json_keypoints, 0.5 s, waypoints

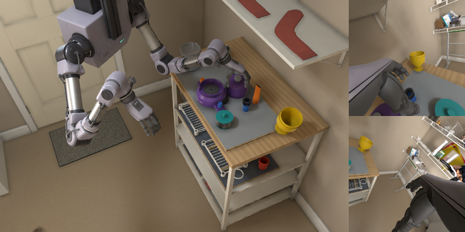R 449 -260 365, 0 0 -100, 100 0 0, 96, tips 15 -12 123, 26 105 124, 5 106 125, -16 106 122, -40 102 103. L 623 269 232, 17 -18 -97, -89 -46 -6, 73, tips 15 -3 125, 25 -91 126, 5 -91 125, -15 -90 122, -37 -90 109. Base. Camera 1089 -955 1464, -38 54 -75, 84 54 -4
{"right": {"points": [448.7, -260.6, 485.3, 390.8, -260.4, 365.3, 506.8, -260.3, 365.4], "thumb": [15.0, -12.0, 123.1], "index": [25.9, 105.4, 124.4], "middle": [5.0, 106.3, 125.3], "ring": [-16.1, 106.2, 121.7], "little": [-39.7, 102.0, 103.2]}, "left": {"points": [602.9, 290.7, 347.9, 581.4, 247.2, 228.6, 664.0, 290.2, 234.6], "thumb": [15.3, -2.5, 124.7], "index": [24.5, -91.1, 125.6], "middle": [5.0, -90.7, 125.3], "ring": [-14.6, -90.1, 121.7], "little": [-37.1, -90.2, 108.7]}, "base": [0.0, 0.0, 0.000]}

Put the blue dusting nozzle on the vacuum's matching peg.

{"right": {"points": [448.7, -260.6, 485.3, 390.8, -260.5, 365.2, 506.8, -260.4, 365.4]}, "left": {"points": [616.7, 359.5, 224.9, 642.0, 288.3, 121.4, 692.4, 363.1, 121.6], "thumb": [15.2, -4.0, 123.7], "index": [24.5, -90.1, 125.6], "middle": [5.0, -89.6, 125.3], "ring": [-15.0, -89.8, 121.7], "little": [-37.4, -89.9, 109.2]}, "base": [0.1, 0.1, 0.000]}
